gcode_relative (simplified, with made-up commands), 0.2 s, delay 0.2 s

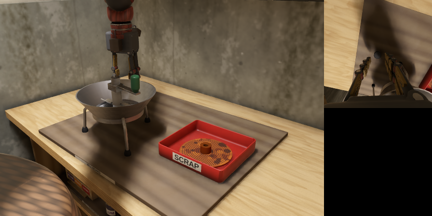R 728 148 92, -1 -1 -100, -6 -100 1, 48. Camera -39 -300 405, 84 35 -40, 38 -93 -2

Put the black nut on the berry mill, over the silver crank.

G91 G1 X0.2 Y0.0 Z-19.6
